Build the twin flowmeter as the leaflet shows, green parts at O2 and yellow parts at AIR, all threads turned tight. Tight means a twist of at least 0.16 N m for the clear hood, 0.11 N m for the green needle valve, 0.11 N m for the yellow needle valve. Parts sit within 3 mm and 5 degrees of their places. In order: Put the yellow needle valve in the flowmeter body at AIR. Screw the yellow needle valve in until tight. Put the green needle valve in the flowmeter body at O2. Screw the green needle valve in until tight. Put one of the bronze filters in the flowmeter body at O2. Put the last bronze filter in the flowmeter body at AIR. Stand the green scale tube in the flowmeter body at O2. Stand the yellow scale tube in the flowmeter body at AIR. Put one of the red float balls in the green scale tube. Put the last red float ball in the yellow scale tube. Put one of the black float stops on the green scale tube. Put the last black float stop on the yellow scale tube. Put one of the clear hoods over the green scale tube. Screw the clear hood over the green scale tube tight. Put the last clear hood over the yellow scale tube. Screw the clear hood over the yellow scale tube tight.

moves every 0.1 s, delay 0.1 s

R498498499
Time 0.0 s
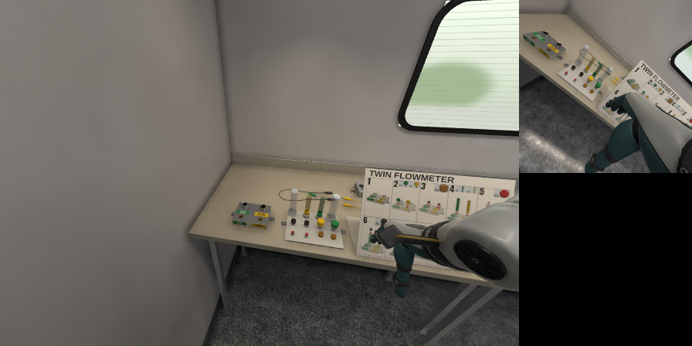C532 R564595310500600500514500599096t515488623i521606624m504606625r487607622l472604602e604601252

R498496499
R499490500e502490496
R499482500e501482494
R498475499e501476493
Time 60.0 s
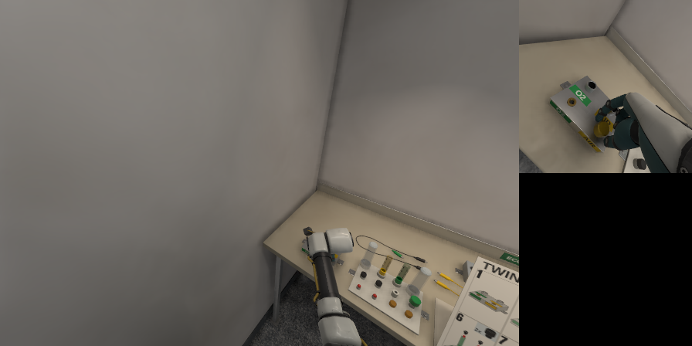C529 R568667378500600500547500588002t500536624i530561625m507544570r490541562l478541556e538622279

Rt512508500i494490497
Rt513508499i494490496
Rt513508498i493490496
Rt514509497i493490495
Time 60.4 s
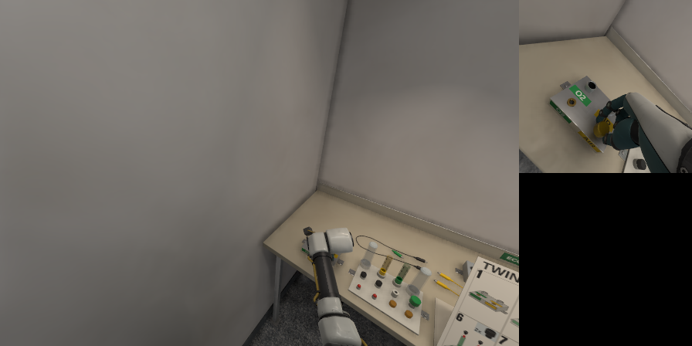C529 R568667378500600500547500589003t501535624i527561626m507544570r490541562l478541556e538622279

Rt515509497i493489495
Ri493489496
Rt516511497i494488496
Rt516513496i495488496
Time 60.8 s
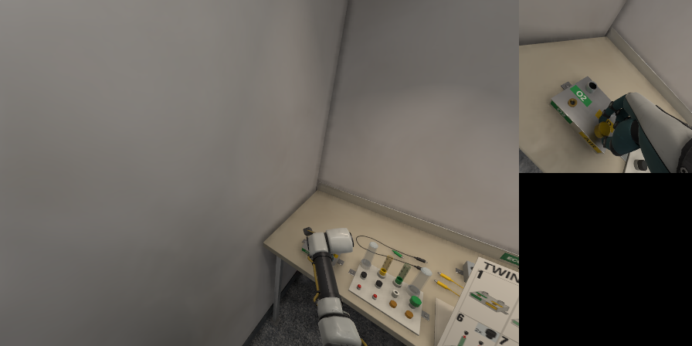C529 R568667378500600500546500589008t503532623i520564625m507544570r490541562l478541556e538623278

Rt516514496
Rt510496501i496504500
Rt509494501i498506500
Rt505494501i500505500
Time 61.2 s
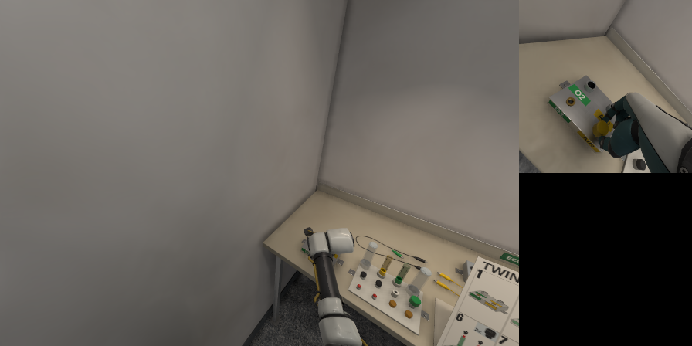C529 R568667378500600500546500589014t512528624i515568625m507544570r490541562l478541556e538623278

Rt496498500i506502500
Rt488502500i512497500
Rt484507500i514493500
Rt489508500i510492500
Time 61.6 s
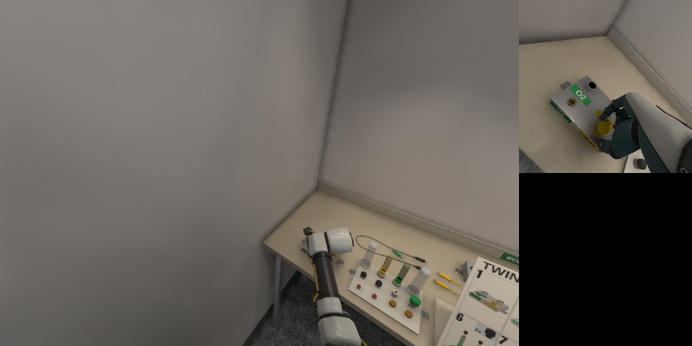C529 R568667378500600500547500588014t502527625i527568626m507544570r490541562l478541556e538622279

Rt498510499i503491499
Rt508513498i496488497
Rt511514498i492486496
Rt512508500i493489497
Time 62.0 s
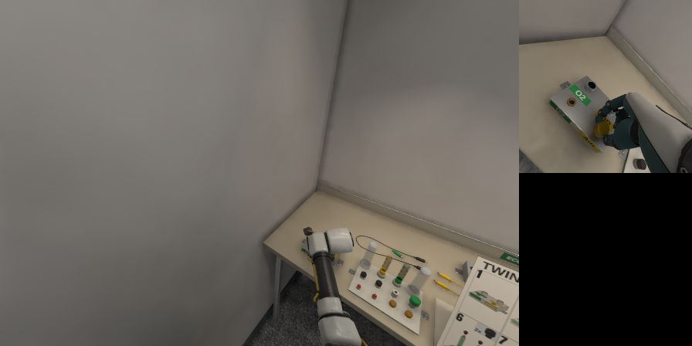C529 R568667378500600500547500588001t501536624i529560625m507544570r490541562l478541556e538622278

Rt512508500i494490497
Rt513508499i494490496
Rt514509498
Rt515509497i493490495
Rt516509497i493490495
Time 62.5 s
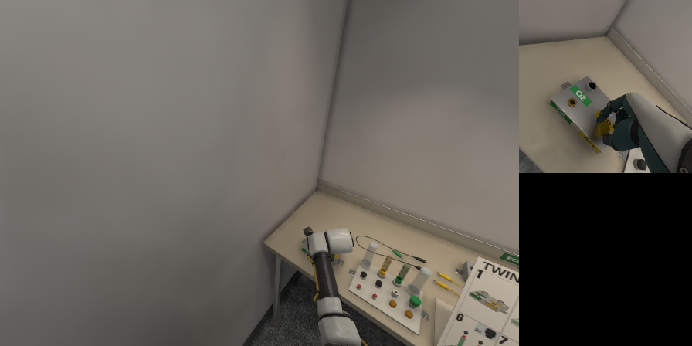C529 R568667378500600500546500589002t500535623i526561625m507544570r490541562l478541556e538623278

Rt518510497i493489496
Ri494488496
hold
Rt510509497i499488496
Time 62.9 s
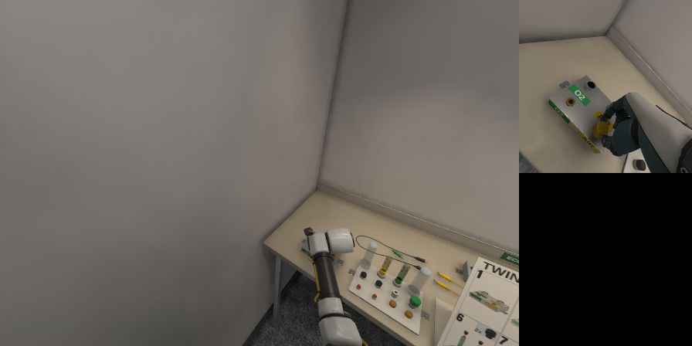C529 R568667378500600500546500589006t506534623i517565625m507544570r490541562l478541556e538623278

Rt508501500i500497499
Rt507492501i499505500
Rt507491501i499507500
Rt506493501
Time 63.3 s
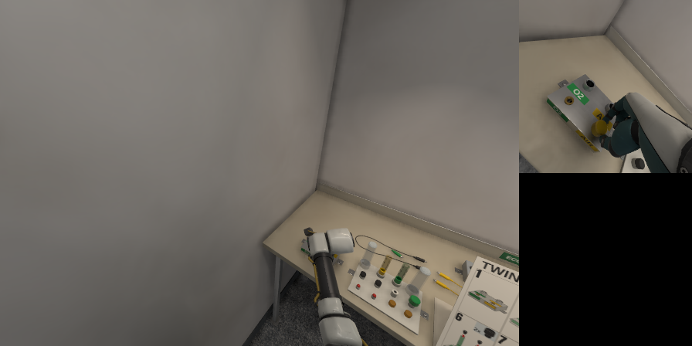C529 R568667378500600500547500588012t511529624i515568625m507544570r490541562l478541556e537623278

Ri500502500
hold
hold
Rm500500501
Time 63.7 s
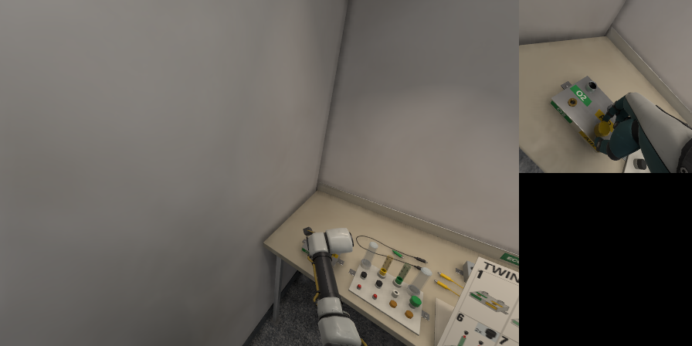C529 R568667378500600500547500588019t514524624i515571625m507544570r490541562l478541556e538623279

Ri500499500m499500502r500500502l500499502
Rt500499500l501498503
Rt501494500i500504500m500500502
Rm500500502r500500502
Rm500500502r500499501
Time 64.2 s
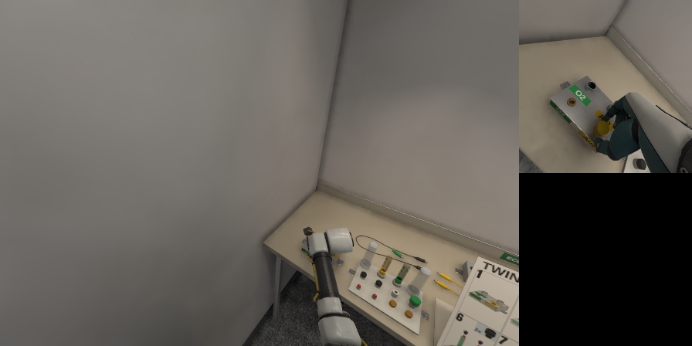C529 R568667378500600500547500588023t515521624i515573625m506544572r490541565l479539559e538623279

Rr500499501
R499497499
R499493499
R501488498500499499500
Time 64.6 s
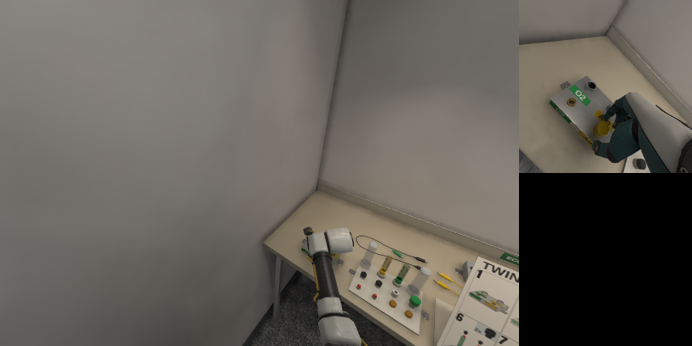C529 R568666378500600500547500588026t515518624i515575625m506544574r490540566l479539559e538622279

R508484492500496498500
R518482484499493496500
R529485475499490493500
R536488469499486490500
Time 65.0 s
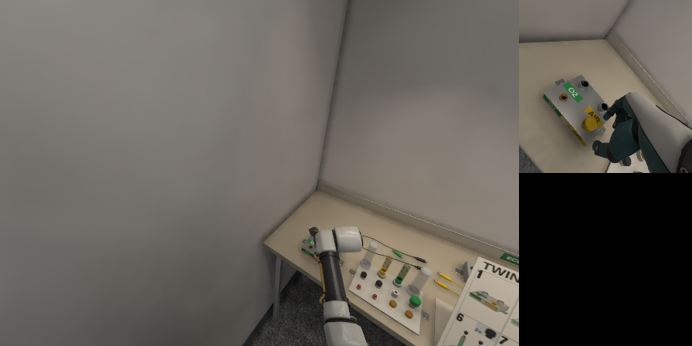C529 R576660372506600500538498592026t515518624i515575625m506544574r490540566l479539559e542626274

R538492467499484489500
R537493469499484489500
R535495470499484490500
R534496471499484490500
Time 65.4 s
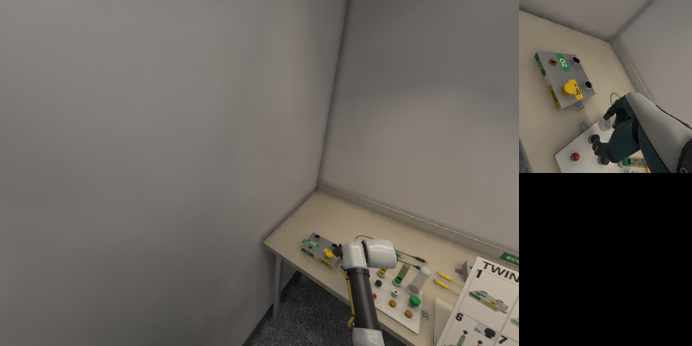C529 R592658359521598502515495599026t515518624i515575625m506544574r490540566l479539559e554632262

R535498470499483489500
R536499469499483489500
R538499468499484489500
R539500468499485489500
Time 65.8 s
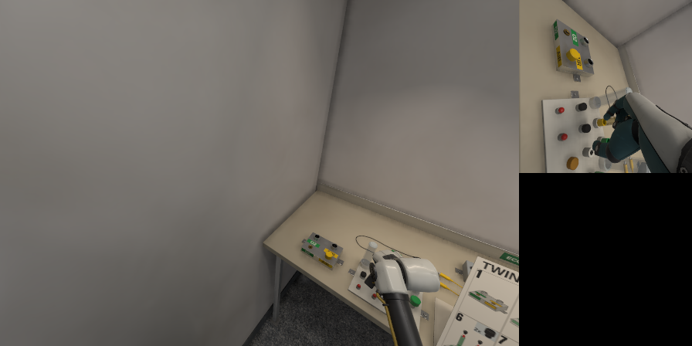C529 R608657346536593507490496599026t515518624i515575625m506544574r490540566l479539559e571633247

R536503469499487491500
R531505474499489493500
R521505483499493495500
R512505491500496497500
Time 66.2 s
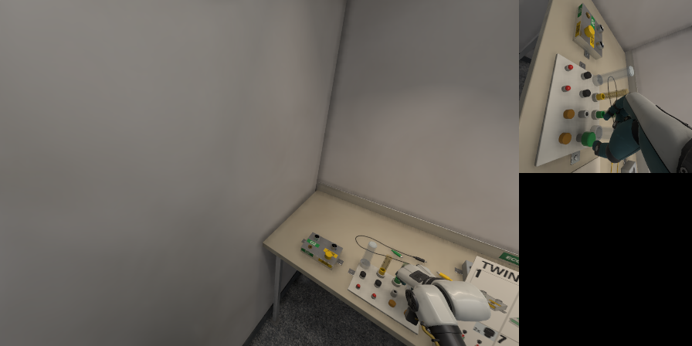C529 R621659336545589512473500596026t515518624i515575625m506544574r490540566l479539559e586628233

R504504496
hold
hold
hold
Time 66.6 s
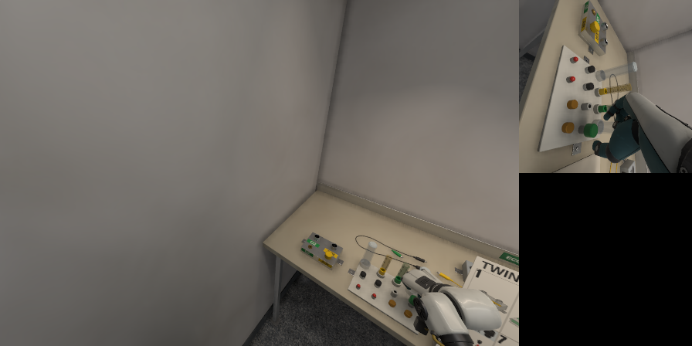C529 R623661335545588513472500596026t515518624i515575625m506544574r490540566l479539559e587628231

hold
hold
R499499501
hold
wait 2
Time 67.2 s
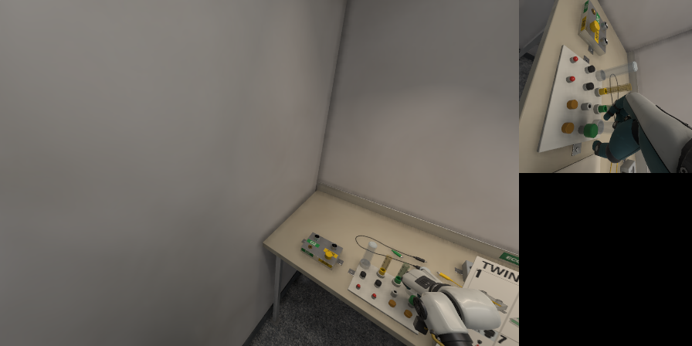C529 R623661335545588513472500596026t515518624i515575625m506544574r490540566l479539559e587628231

R500503500
R501508500
R501512501
R501513501
R501510501
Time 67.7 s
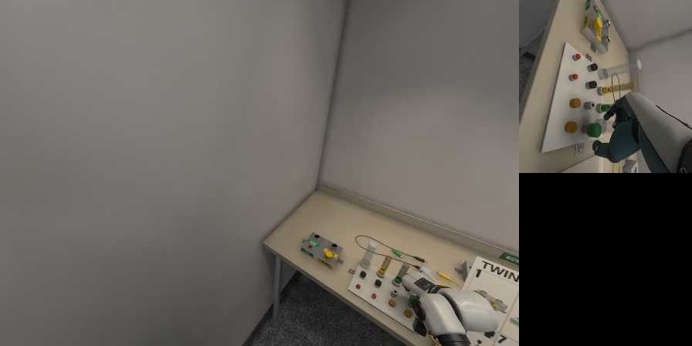C529 R624665336545588513472500596026t515518624i515575625m506544574r490540566l479539559e585629232

R501507500
hold
hold
hold
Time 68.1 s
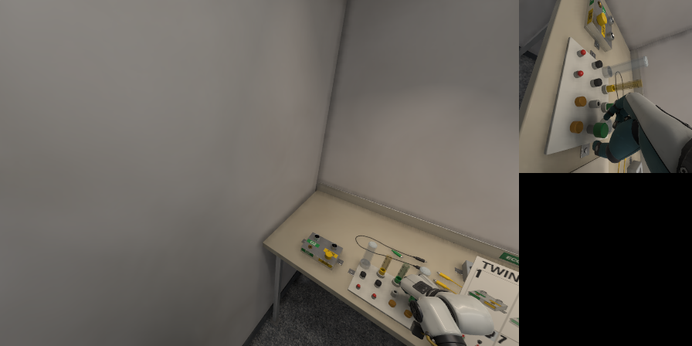C529 R624668336545588513472500596026t515518624i515575625m506544574r490540566l479539559e584629232

Rt500505500i500496500
R499499500
Rt500505500i500496500
Rt500504500i500496500
Rt500504500i500496500
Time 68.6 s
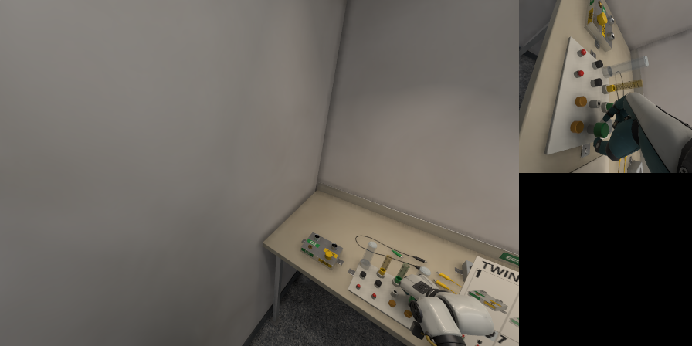C529 R624668336545588513472500596019t515524624i515571625m506544574r490540566l479539559e584629232

Rt500504500i500496500
Rt500504500i500496500
Rt500504500i500496500
Rt500499500i500495500
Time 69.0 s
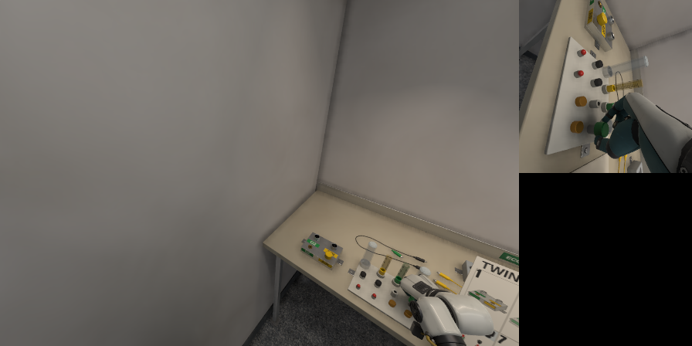C529 R624668336545588513472500596014t515527625i515567626m506544574r490540566l479539559e584629232

Rt500504499i500496499
Rt500510497i501492497m500500498r500500498l500501498
Rt501516495i502488496m500500497r500500497l500500497
Rt501515496m500500497
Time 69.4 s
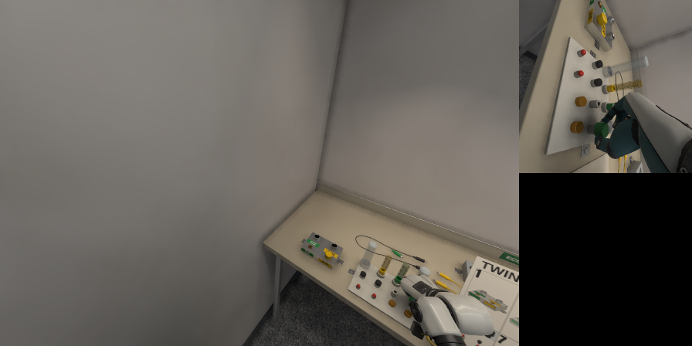C529 R624668336545588513472500596012t515528624i515566625m506544572r491540564l479539558e584629232

Ri502487497m500500497r500500497l501500497
Rm500500497r500500497
Rm500500497l501501498
Rm500500497r499500497l500500498
hold
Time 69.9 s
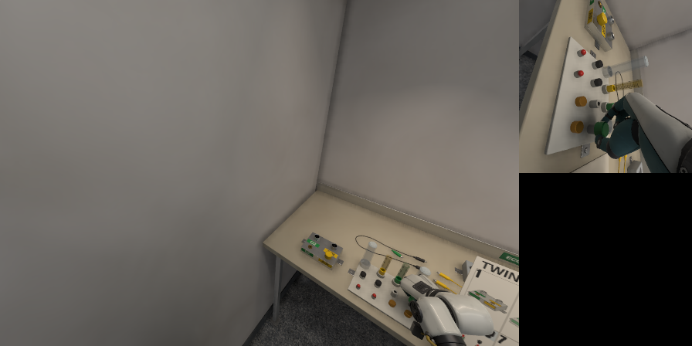C529 R624668336545588513472500596012t515528624i516566625m506544567r490540560l479540554e584629232

R499495500m500500497r500501497l500500498
R499490500
R498481500499499500500m500500497l500501498
R496473502
